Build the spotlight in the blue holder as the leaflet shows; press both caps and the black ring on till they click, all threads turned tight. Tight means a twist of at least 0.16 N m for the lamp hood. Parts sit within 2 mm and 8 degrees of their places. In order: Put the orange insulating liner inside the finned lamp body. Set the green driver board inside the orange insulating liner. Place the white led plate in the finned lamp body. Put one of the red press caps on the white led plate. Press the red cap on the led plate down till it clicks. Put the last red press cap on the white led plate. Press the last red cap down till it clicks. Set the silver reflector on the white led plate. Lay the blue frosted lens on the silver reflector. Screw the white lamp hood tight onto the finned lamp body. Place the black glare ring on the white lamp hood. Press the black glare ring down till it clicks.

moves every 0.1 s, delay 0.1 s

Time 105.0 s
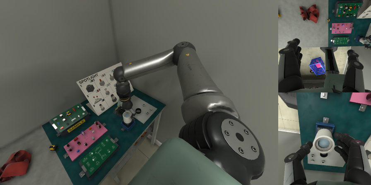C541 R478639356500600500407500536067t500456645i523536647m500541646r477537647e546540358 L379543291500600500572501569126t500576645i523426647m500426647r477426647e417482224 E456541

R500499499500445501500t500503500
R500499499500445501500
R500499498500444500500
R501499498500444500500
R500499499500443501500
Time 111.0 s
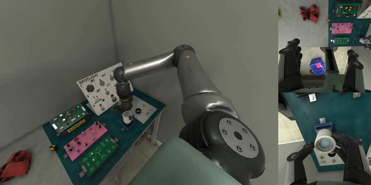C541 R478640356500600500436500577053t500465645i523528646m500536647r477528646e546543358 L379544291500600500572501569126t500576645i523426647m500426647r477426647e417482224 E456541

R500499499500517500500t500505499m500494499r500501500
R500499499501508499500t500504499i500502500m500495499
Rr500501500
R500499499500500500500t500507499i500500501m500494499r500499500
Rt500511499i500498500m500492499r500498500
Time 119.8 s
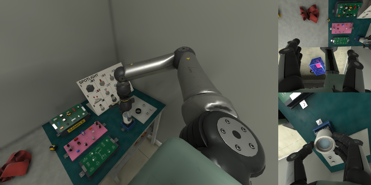C541 R478640356499600500455500589053t500464645i523529646m500535647r477529646e548545358 L379544291500600500572501569126t500576645i523426647m500426647r477426647e417482224 E456541

R500499499500499500500i500502500r500502500
R500499499500498499500t500499500i500502500m500501500
R500499499500494499500t500499500i500503500m500502500r500503500
R500499499500487500500t500497500i500504500m500504500r500504500
R500499499500477500500t500495500i500508500m500505500r500508500
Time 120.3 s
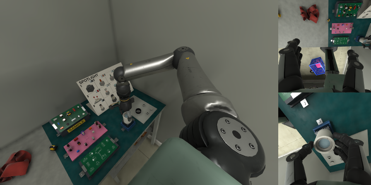C541 R478640356500600499451501587057t500462645i523531646m500536647r477531646e547545358 L379544291500600500572501569126t500576645i523426647m500426647r477426647e417482224 E456541

R500499498500466500500t500494500i500508500m500503500e496495500
R500499498500455501500t500497500m500501500r500506500
R501498498500447501500t500500499
R501499498500443500500t500502500e497495500
R501499499500444500500
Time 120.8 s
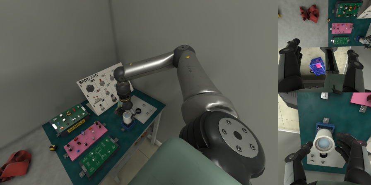C541 R478640356500600500406500534065t500457645i523539646m500540647r477539646e547543358 L379544291500600500572501569126t500576645i523426647m500426647r477426647e417482224 E456541

R500499499500444501500t500501500e497493499
R500499499500443501500
R500499499500443501500
R501499499500443501500e497494499
R501499499500443501500
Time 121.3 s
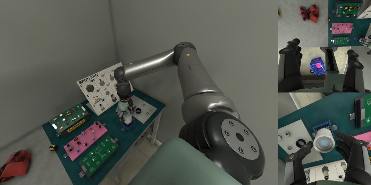C541 R478640356499600500424500435063t500459645i523539646m500540647r477539646e547540358 L379543291500600500572501569126t500576645i523426647m500426647r477426647e417482224 E456541

R500498499501442501500
R500499498501443500500e497494500
R500499498500445500500
R500499499500450500500
R500499499500459501500e497495499
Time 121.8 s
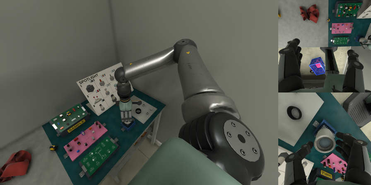C541 R479640356499600500519500402063t500459645i523539646m500540647r477539646e546537357 L379544291500600500572501569126t500576645i523426647m500426647r477426647e417482223 E456541

R500499499500472501500
R500499498500483500500
R500499498500492500500
hold
hold
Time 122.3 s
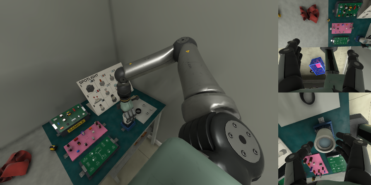C541 R478640356499600499562500421063t500459645i523539646m500540647r477539646e545535357 L379544291500600500572501569126t500576645i523426647m500426647r477426647e417482223 E456541

Rt500502500i500498500m500498500r500498500
Rt500505500i500495500m500495500r500495500
hold
Rt500505500i500495500m500495500r500495500
Rt500505500i500495500m500499500r500495500
Rt500505500i500495500r500495500
Rt500500499i500495500r500495500
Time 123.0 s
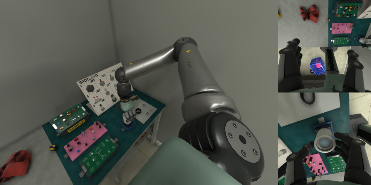C541 R479640356499600499562500421055t500463645i523534646m500536647r477534646e545535357 L379544291500600500572501569126t500576645i523426647m500426647r477426647e417482223 E456541

Rt500499500i500495500r500495500
Ri500495500r500495500
Ri500495500r500495500
Ri500501500r500495500
Rt500506499i500498499m500497499r500499499
Rt500516497i500494499m500492499r500495499
Rt500524494i500488497m500488498r500490497
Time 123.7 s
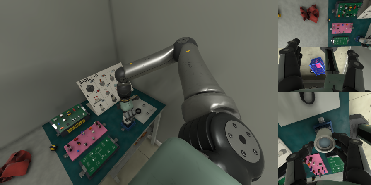C541 R479640356499600499562500421055t500464645i523528646m500536647r477527647e545535357 L379544291500600500572501569126t500576645i523426647m500426647r477426647e417482223 E456541

Rt500524493i500488497m500487498r500488497
R501499499500505500500t500524493i500486497m500485498r500487497
R501499498500512500500m500485497r500487497
R500499498501521500500
R500499498501531499500
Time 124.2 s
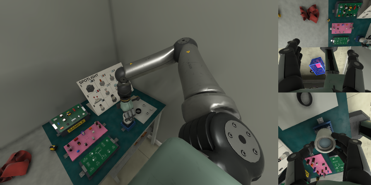C541 R479640356499600499551500414051t500466645i523526646m500535647r477526646e546536357 L379544291500600500572501569126t500576645i523426647m500426647r477426647e417482223 E456541

R500499498500544499500e498503501
R500499498500551500500
R500499498500547500500
R500499498500538500500
R500499498500529499500e495500500
